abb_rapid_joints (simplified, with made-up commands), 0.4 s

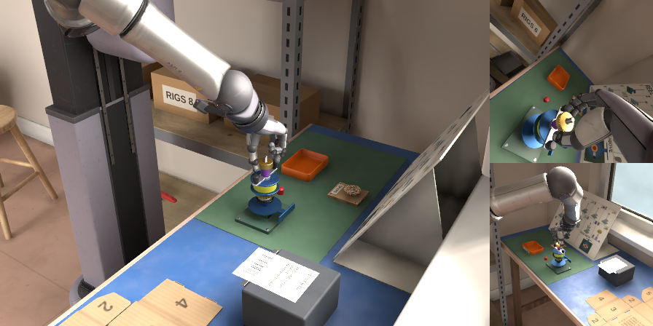R joints 123 38 29 108 -22 -23 -74, 446 -80 129, 0 -1 -100, 18 98 -1, 37, tips 13 15 105, 20 64 105, 5 64 106, -8 34 55. Torso joints 743. Base. Camera 931 -831 652, -50 70 -51, 82 57 -1
MoveAbsJ [123.5,38.3,28.6,108.4,-21.6,-23.3,-73.5], v10, fine, tool0;
g_MoveTo 36.9;
Set_thumb [12.7,14.5,104.6];
Set_index [20.1,63.9,105.4];
Set_middle [5.0,64.3,105.5];
Set_ring [-8.3,33.8,54.8];
Set_torso [742.6];
Set_base [0.0,0.0,0.0];

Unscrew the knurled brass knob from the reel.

MoveAbsJ [136.7,12.7,13.9,127.4,13.4,24.7,-36.5], v300, fine, tool0;
g_MoveTo 37.1;
Set_thumb [13.0,14.7,104.6];
Set_index [20.0,63.8,105.4];
Set_middle [5.0,64.4,105.5];
Set_ring [-8.3,33.8,55.0];
Set_base [-0.1,0.0,0.0];
